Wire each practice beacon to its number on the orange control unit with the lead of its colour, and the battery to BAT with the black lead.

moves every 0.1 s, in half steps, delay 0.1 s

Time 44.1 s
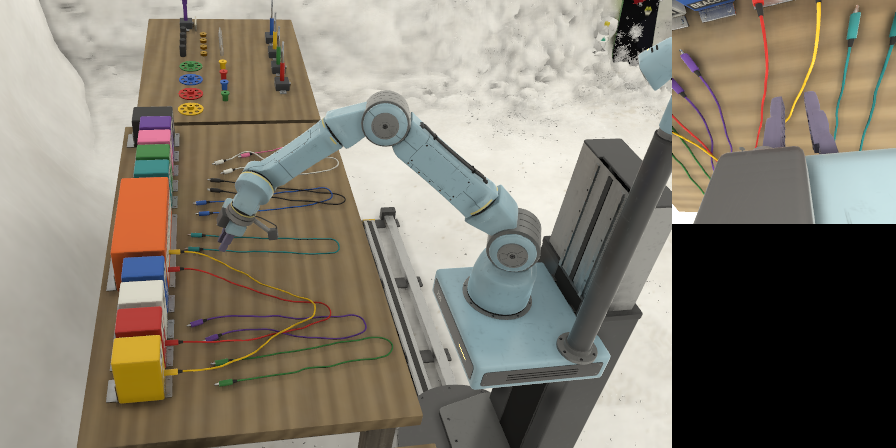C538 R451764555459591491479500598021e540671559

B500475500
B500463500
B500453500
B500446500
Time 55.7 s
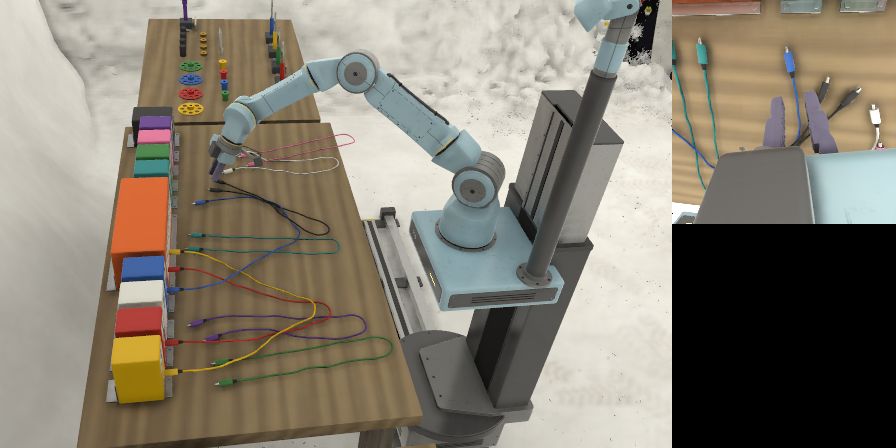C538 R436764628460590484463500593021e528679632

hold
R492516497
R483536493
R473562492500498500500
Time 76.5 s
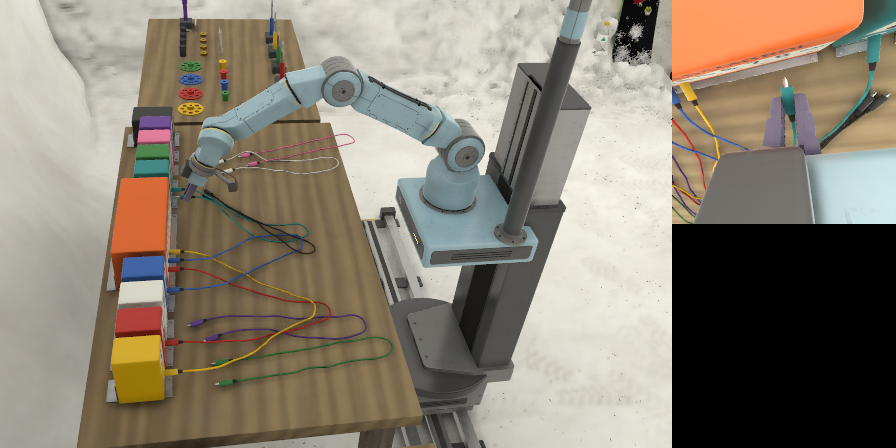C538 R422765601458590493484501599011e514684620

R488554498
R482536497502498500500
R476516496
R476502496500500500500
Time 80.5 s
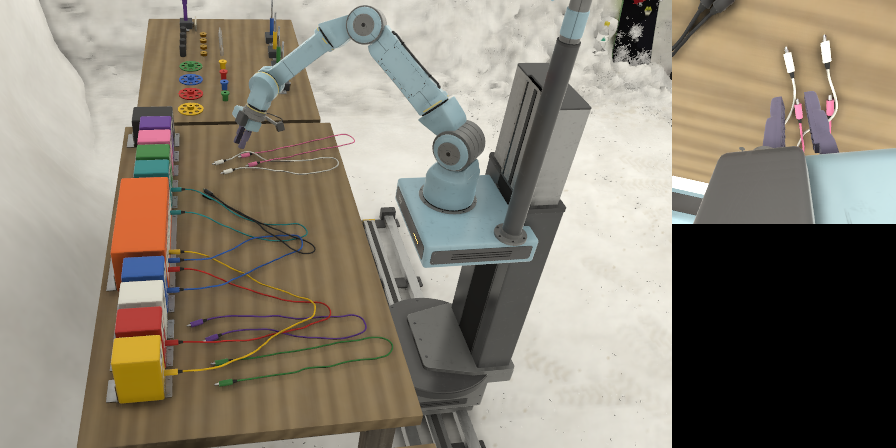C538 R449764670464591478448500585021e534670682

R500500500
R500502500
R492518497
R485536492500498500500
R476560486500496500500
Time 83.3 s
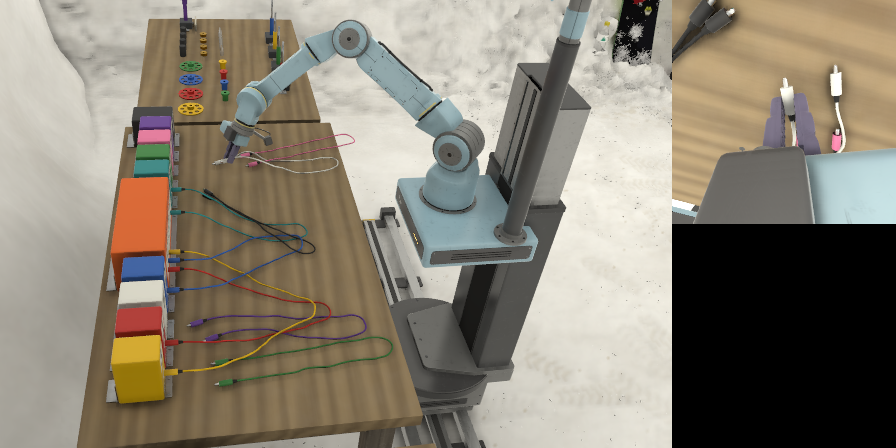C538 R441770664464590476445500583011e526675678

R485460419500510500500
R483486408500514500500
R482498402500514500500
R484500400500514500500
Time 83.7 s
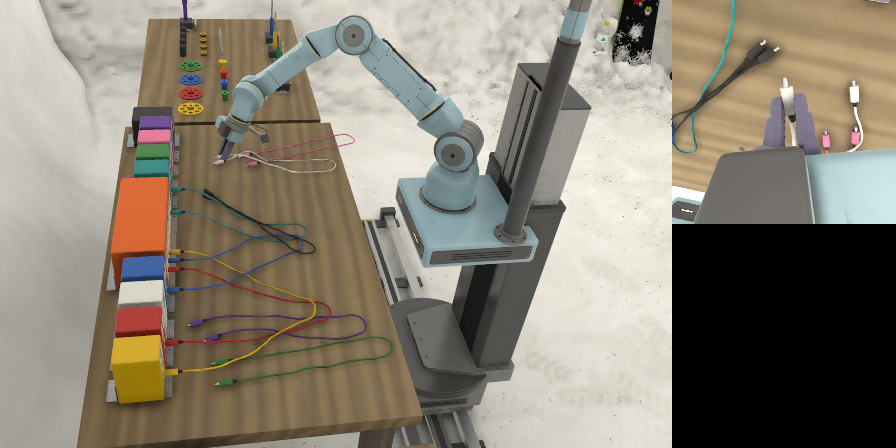C538 R438762649462590478451501587011e525671667

R482500400500514500500
R482500402500514500500
R482500402500514500500
R484500400500514500500
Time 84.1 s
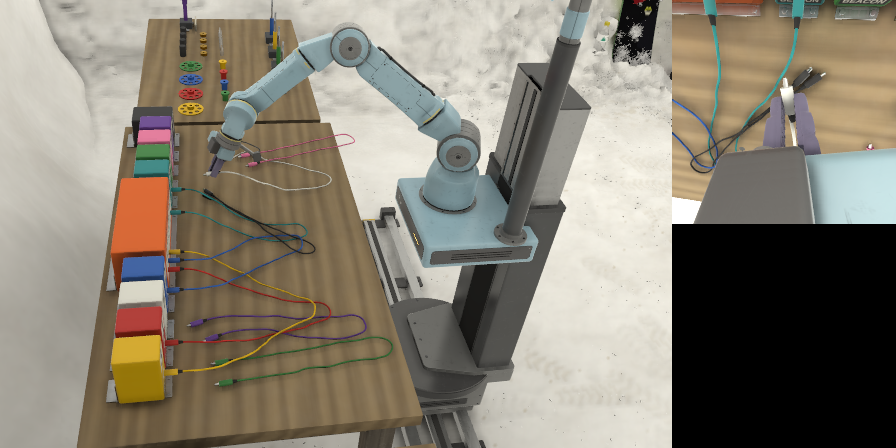C538 R434762624460590483462501592011e521671643

R482500400502514500500
R482500402502516500500
R484500402500516500500
R483500404500514500500
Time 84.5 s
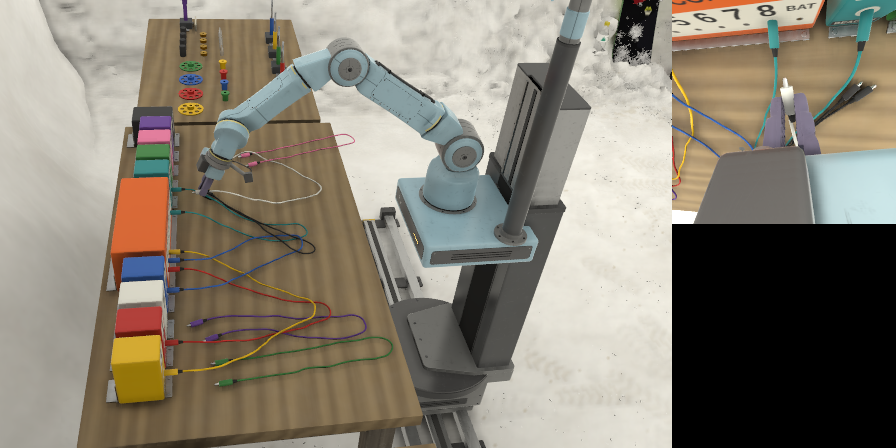C538 R430762602459590488473500596011e519675622

R483500404500514500500
R485500408500512500500
R488500427500510500500
R491500454500508500500
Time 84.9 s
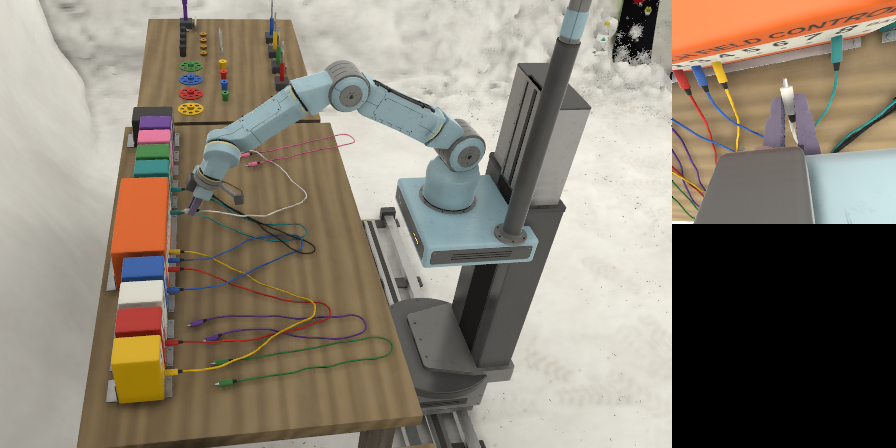C538 R427762581458590492482500598011e519683606

R496500477
hold
hold
hold
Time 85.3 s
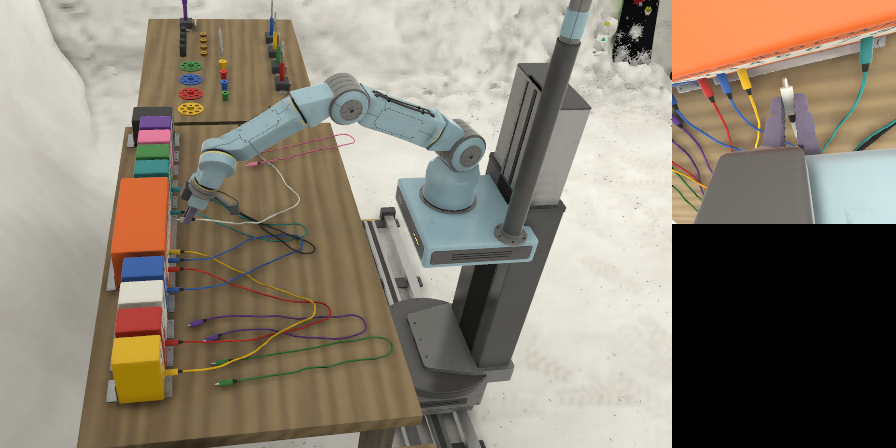C538 R426763577458590493485500599011e519684604

R498518502
R496540501500498500500
R492556501
R488554500
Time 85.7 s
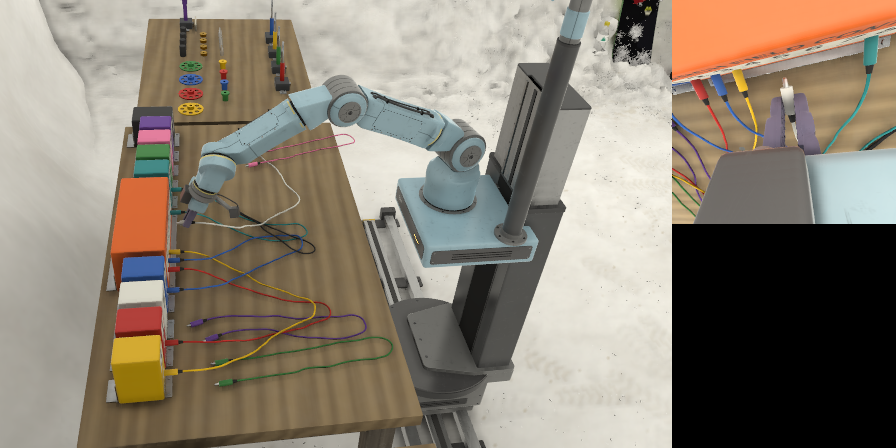C538 R425768577458590493484500599011e517689604

R480538499
R474518496
R476502496
R478498496
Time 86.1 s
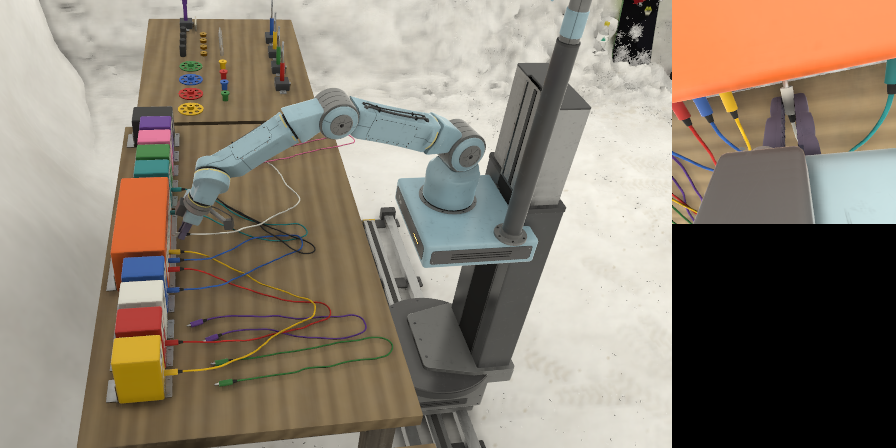C538 R421775577458590493484500599011e513697603

R476500498
R472500497
R476500498499498504500
hold
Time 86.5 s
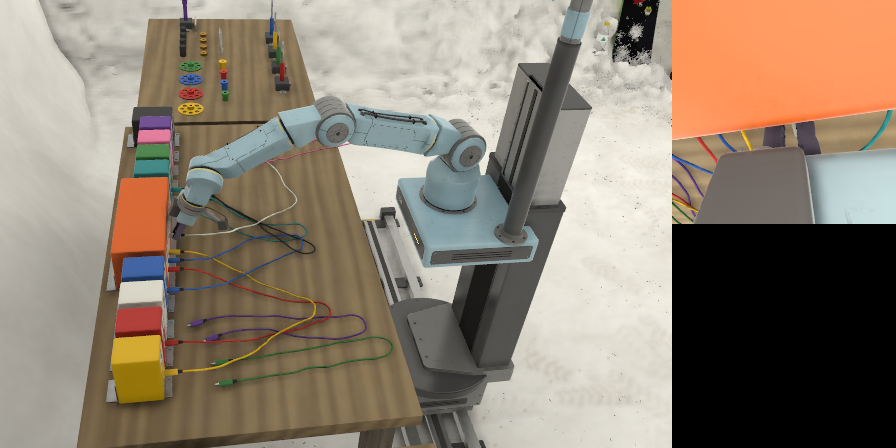C538 R418775576460591493484500599011e512701604

R492500501
R500500502
R502500502
hold
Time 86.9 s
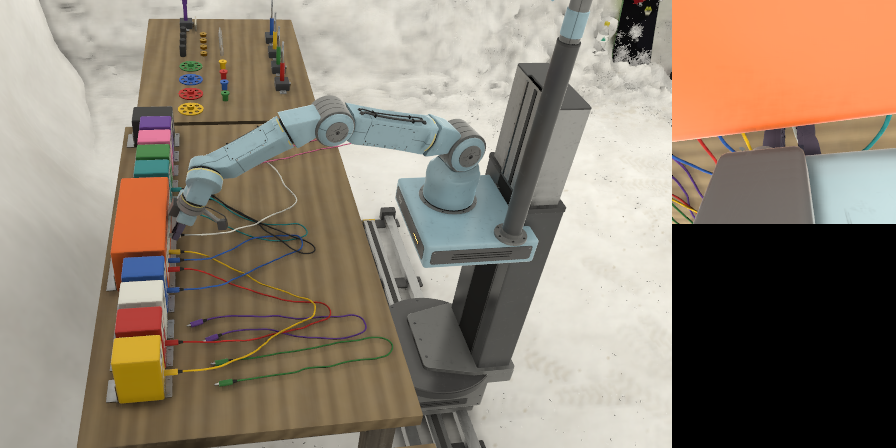C538 R418775576458590492484501599011e512699604

hold
R502500502500500500510
R502500502500500500507
hold
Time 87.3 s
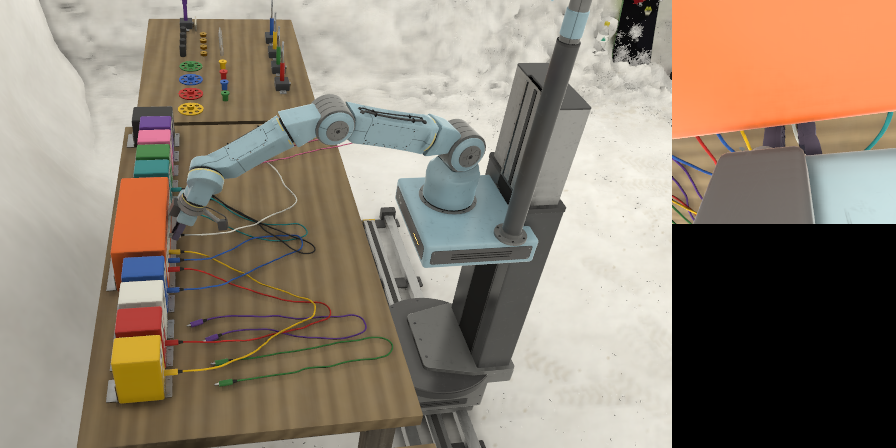C538 R418775576458590492483501599018e512699604

hold
R502496502
R508484501
R517466505
R527448519500498500503
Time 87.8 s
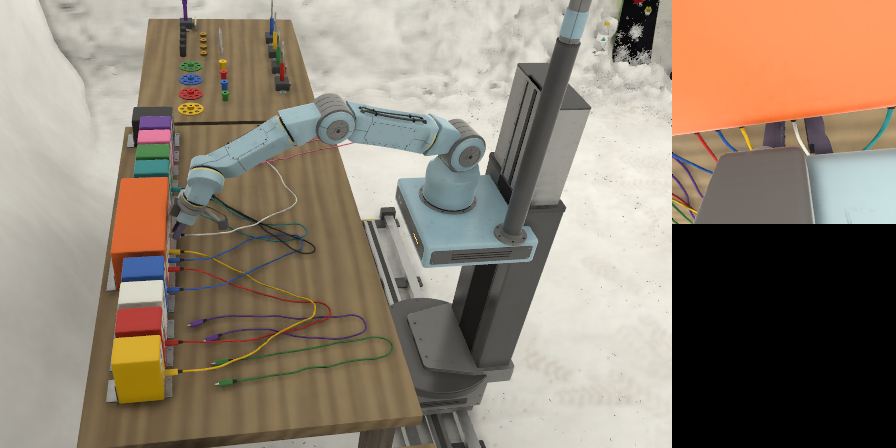C538 R419773576458590492483501599018e514695604

R532446538500496500500
R528466567500492498500
R521486593500488498500
R518500602500488500500
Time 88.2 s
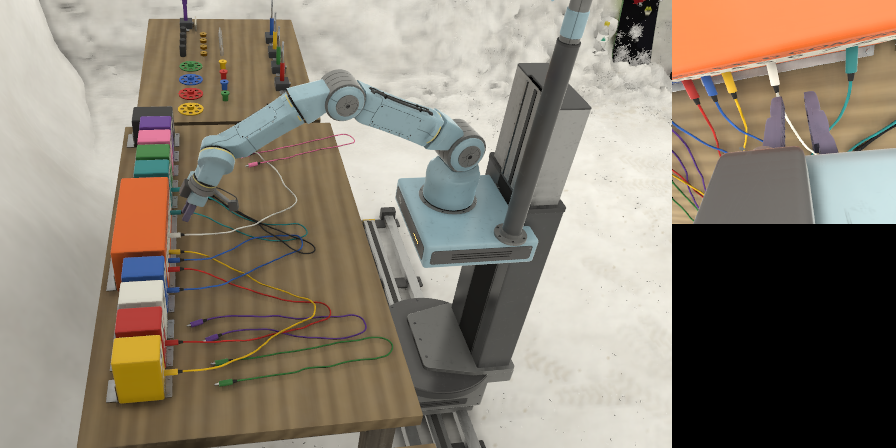C538 R425764587458590490479501598021e518681615

R520502603500486500500
R518500598500486500500
R518500602500486500500
R518500602500488500500
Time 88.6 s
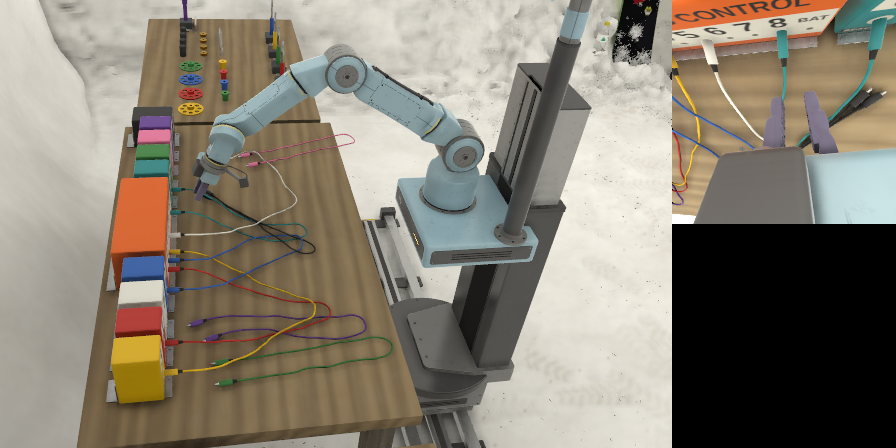C538 R429764610459590486469501595021e518674634

R518500600500488500500
R518502600500486500500
R518502600500486500500
R518502600500488500500
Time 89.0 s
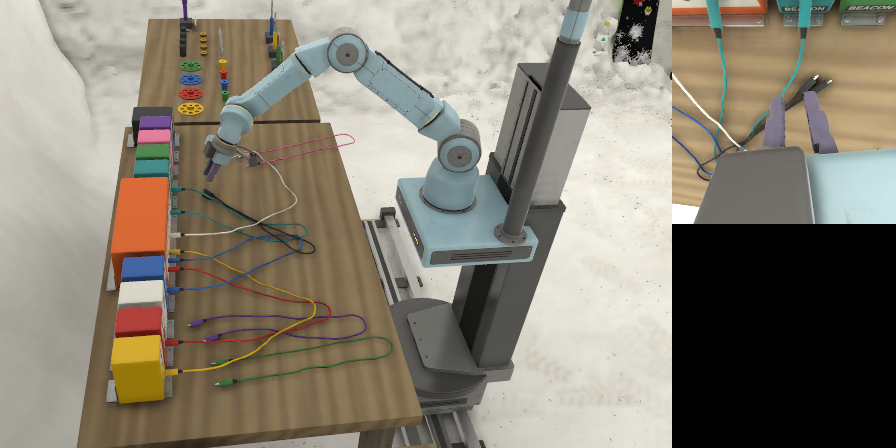C538 R433764632461590482460501592021e521672654

R518500600500488500500
R518500602500486498500
R518500602500486498500
R518502600500488500500
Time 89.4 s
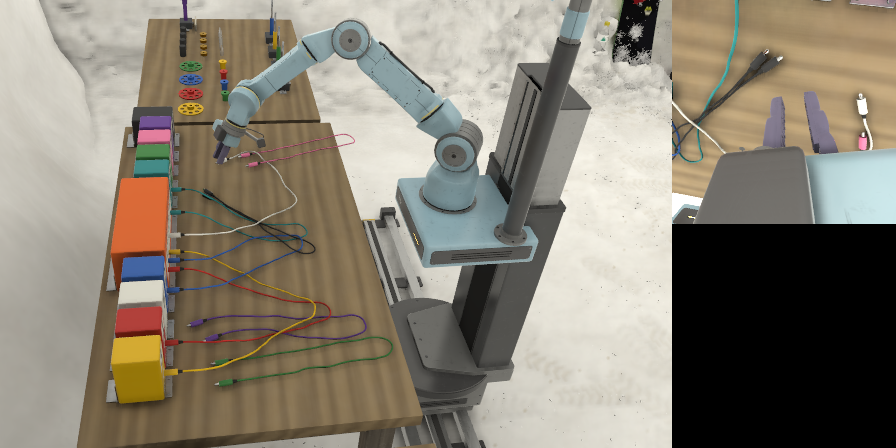C538 R437764654463590479451501587021e525673671

R520502603500488500500
R518500602500488500500
R517500594500488500500
R514502573500490500500
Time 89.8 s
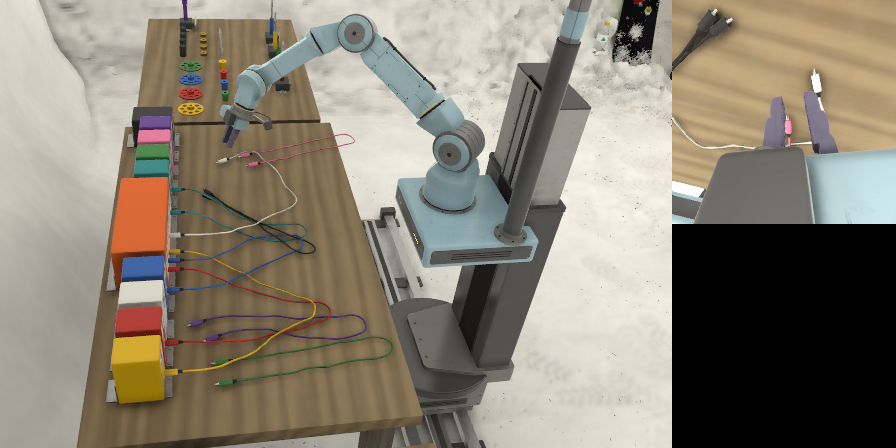C538 R441764676465590475443500582021e530677687

R508500548500494500500
R504502523
R501500506
hold
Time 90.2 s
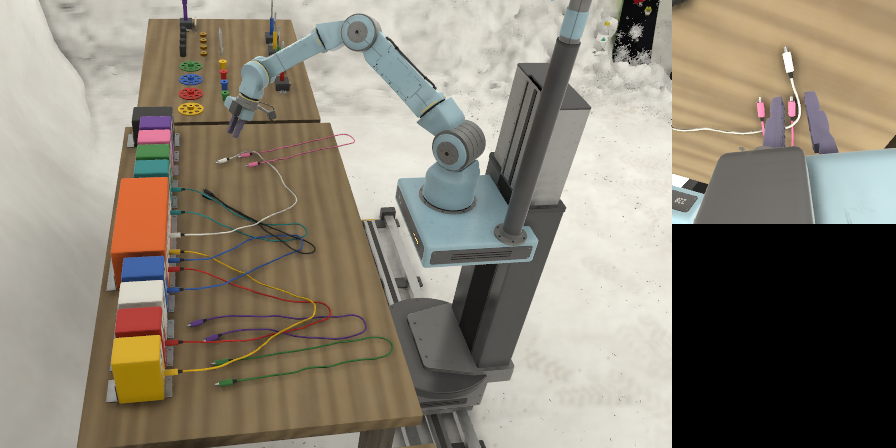C538 R443764686466590474440500580021e531679691

hold
R493516495
R485536490500498500500
R477560482
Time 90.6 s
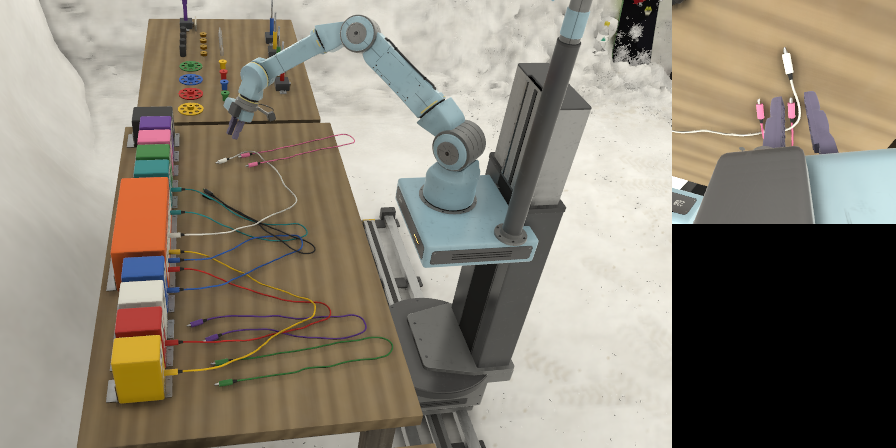C538 R441768684466590474439500579021e529682691

R473574477
R475568480
R480550485
R487532490
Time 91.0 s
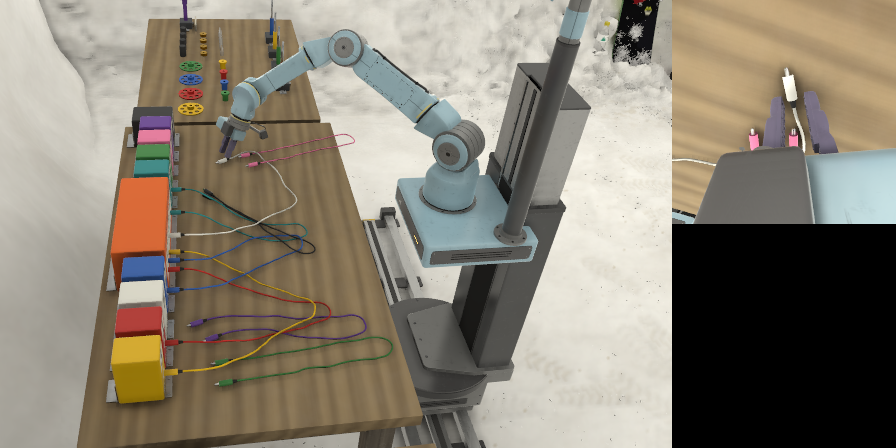C538 R436782680466590474439501579021e522692689

R493520495
R498508500
hold
R500500500500498500500
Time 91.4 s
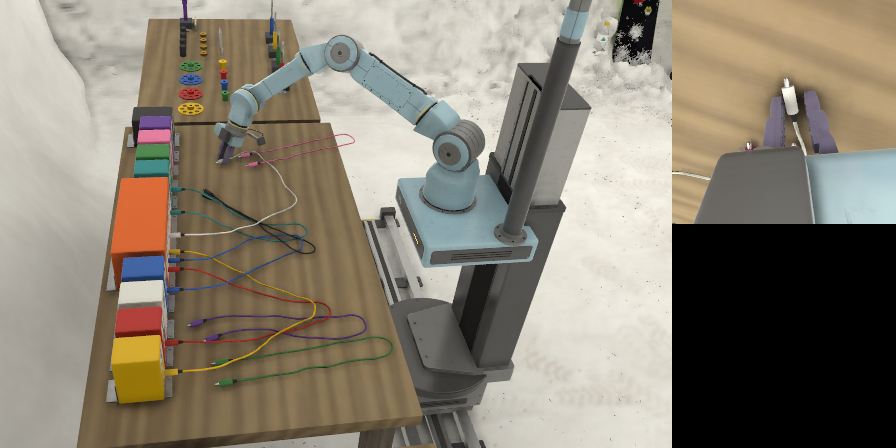C538 R435785680466590474439500579021e521694689

R500500500500498500479
hold
hold
hold
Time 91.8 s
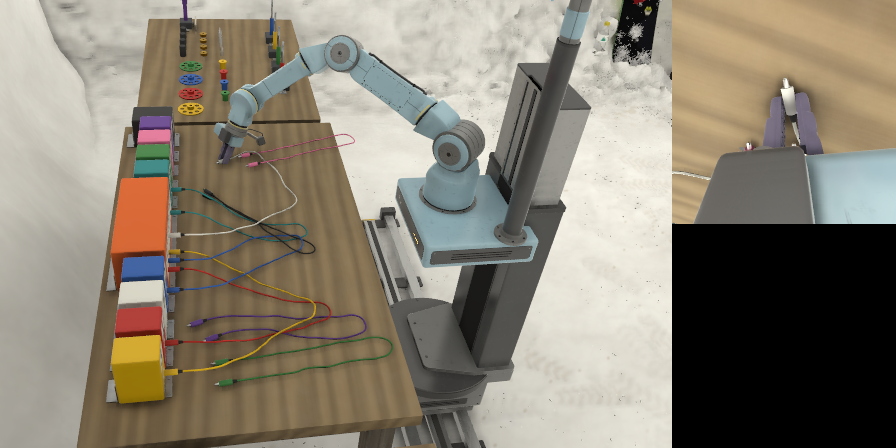C538 R435785680467590473438500579012e521694689

hold
hold
hold
hold
R500486500
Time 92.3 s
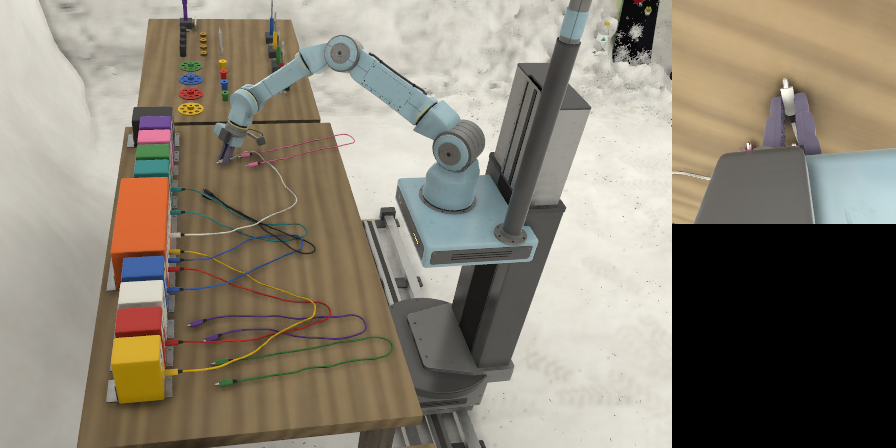C538 R435785680467590473438500579011e521694689

R500472500
R500450500
R500436500
R500428500
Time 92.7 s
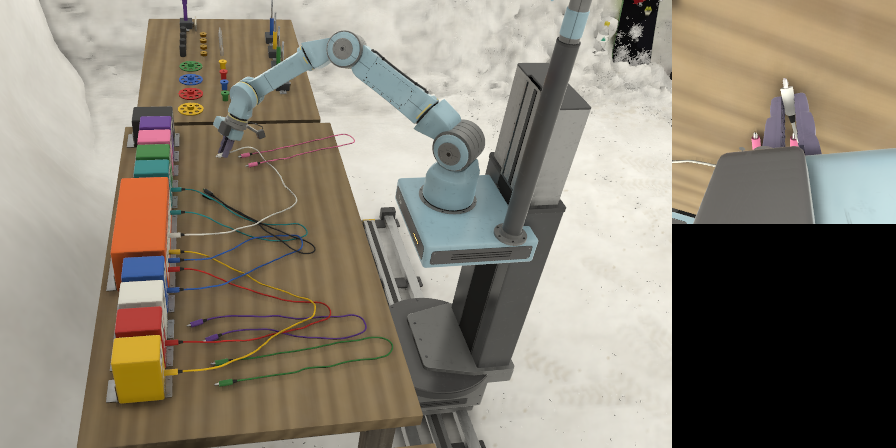C538 R435775680467590473439500579011e523688688

R502430500e519466497
R500446500
R500466500
R498484498
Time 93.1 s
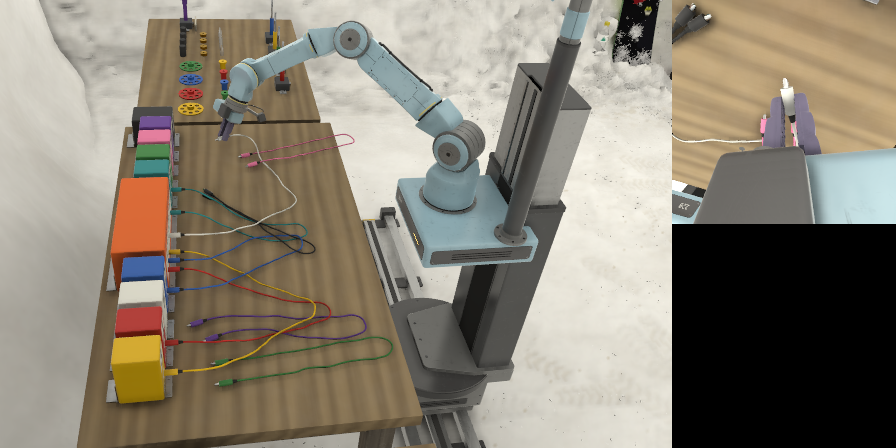C538 R435763680467590473439501579011e526682687

hold
hold
hold
hold
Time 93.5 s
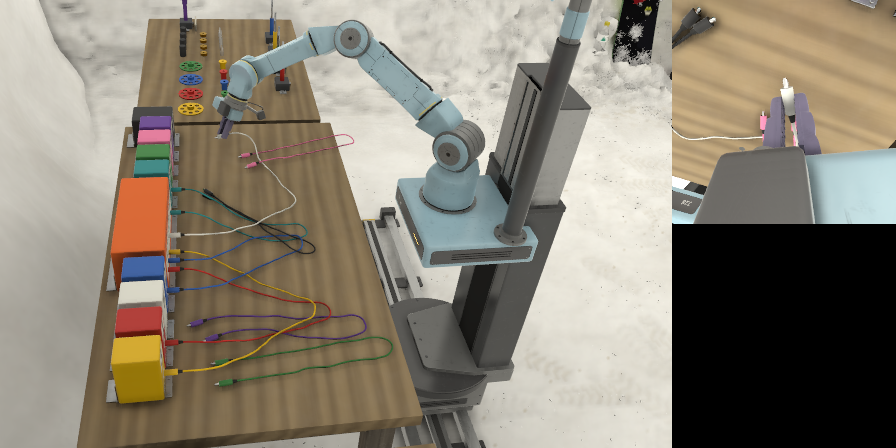C538 R435762680467590473438500579011e526682687

hold
hold
B500503500
B500512500
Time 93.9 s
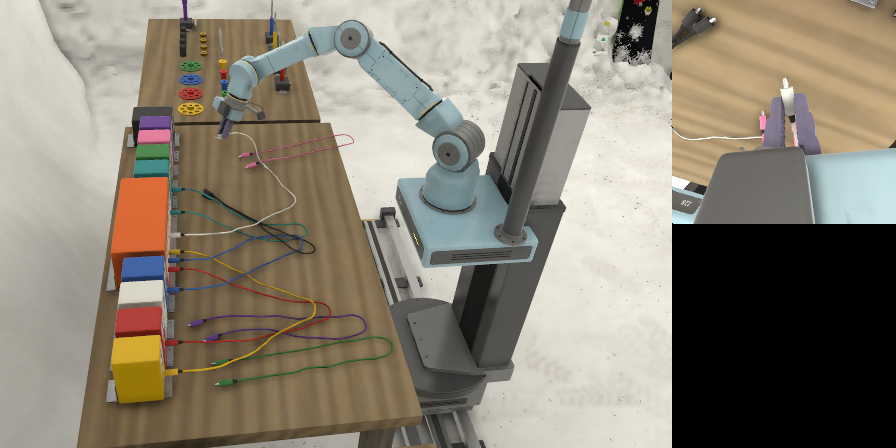C538 R435762679467590473438501579011e527682686

B500524500
B500536500
B500546500
B500553500
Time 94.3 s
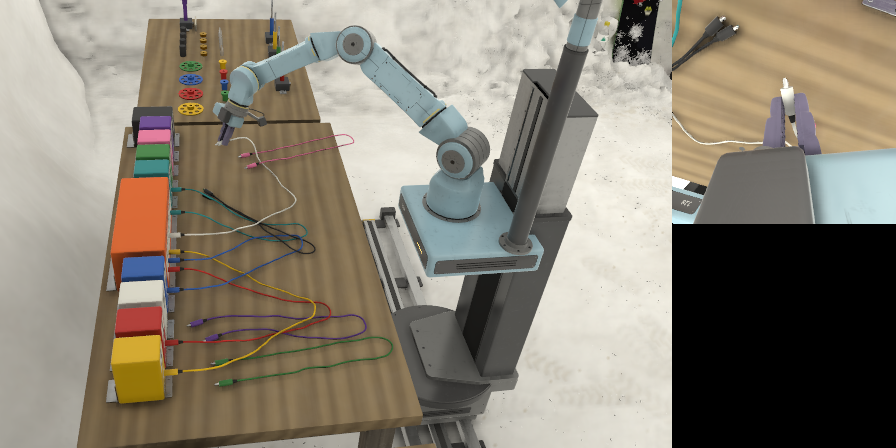C538 R438762665467590473438501579011e529682672

B500558499
B500561499
B500560500
B500557500
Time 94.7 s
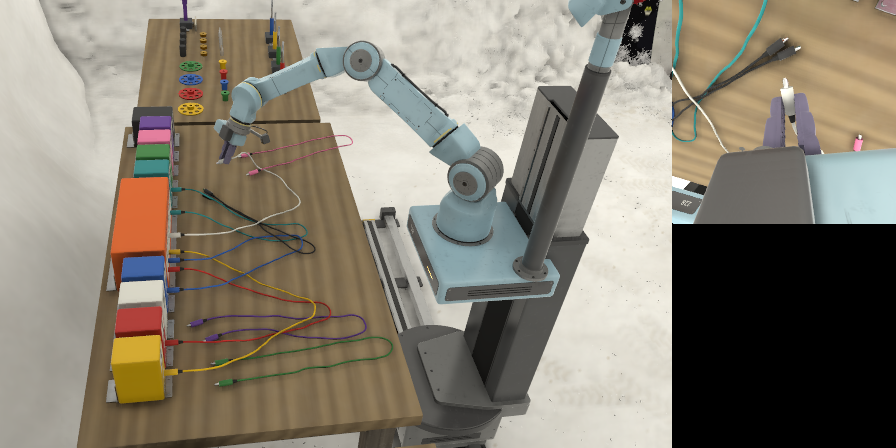C538 R443762639467590473439500579011e534682646

B500550500
B500542500
B500532500
B500521500
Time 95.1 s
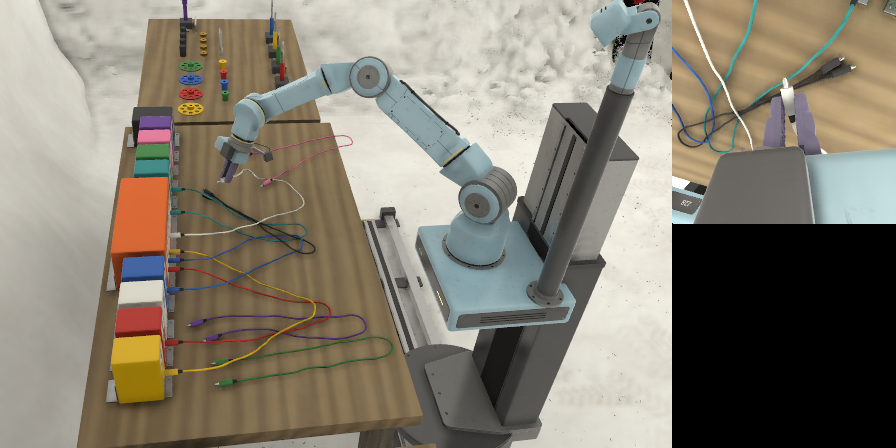C538 R446762620467590474439500579011e537682627

B500508500
hold
hold
hold
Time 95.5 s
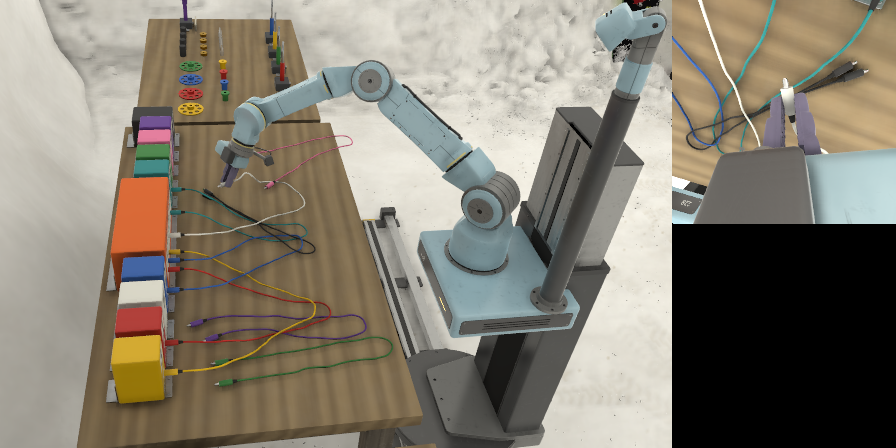C538 R446762618467590473439500579011e537682625

hold
R499500482500502500500
R497500459500506500500
R495500432500508500500
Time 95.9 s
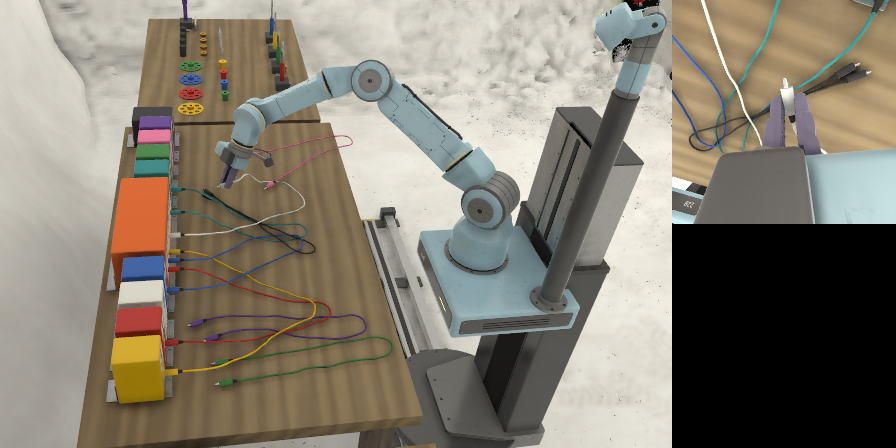C538 R446762614466590474440501580011e537681623

R492500412500512500500
R492500399500514500500
R492500399500512500500
R492500399500512500500
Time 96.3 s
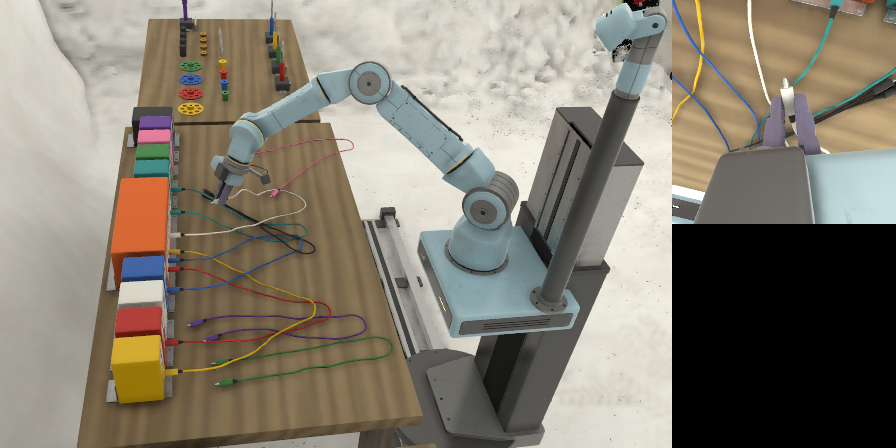C538 R444762593464590477448501585011e534676609

R492500399502514500500
R493500395500514500500
R493498395500514500500
R492500399500514500500
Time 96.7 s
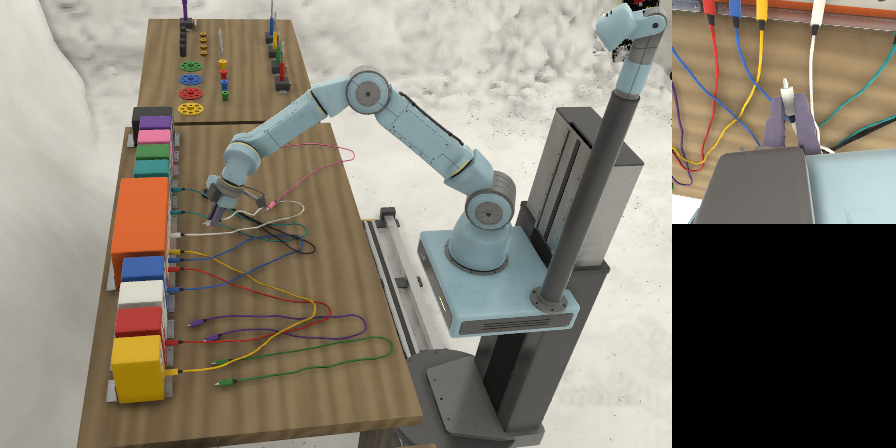C538 R443762573462590481456501590011e531673596

R492500399500512500500
R492500397500512500500
R492500397500514500500
R491500395500514500500
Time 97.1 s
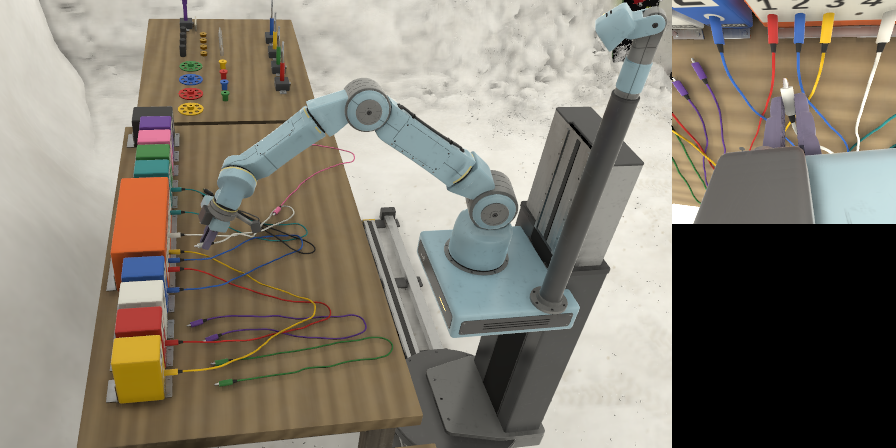C538 R441762548460590485466501594011e530673572

R490500397500514500500
R492500397500514500500
R492498399500514500500
R492500399500512500500
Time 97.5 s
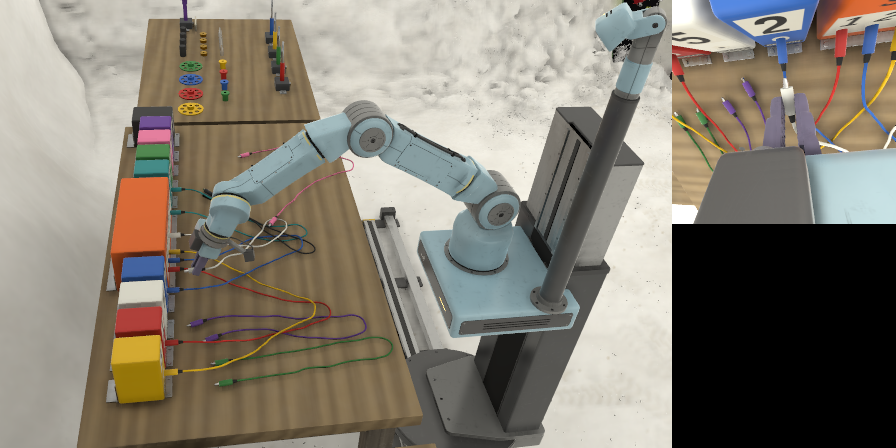C538 R439762526459590489477501597011e530678553

R491500403500512500500
R496500426500510500500
R496500449500508500500
R498500475
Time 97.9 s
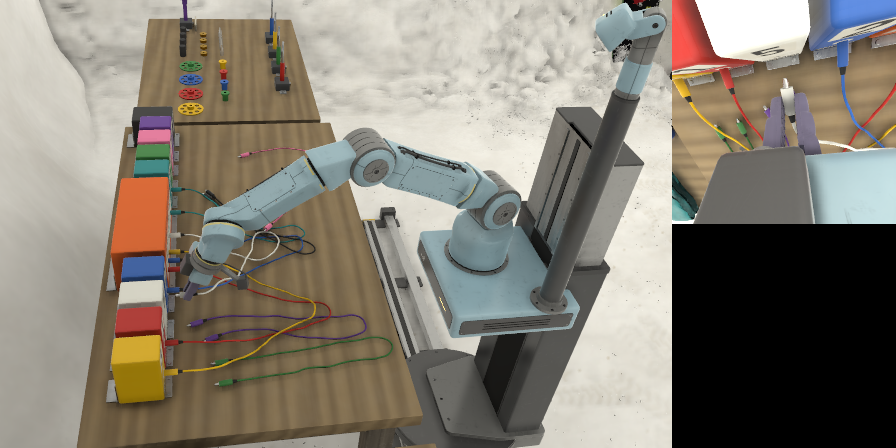C538 R438762509458591493484501599011e531686540

hold
hold
hold
hold
R500500502
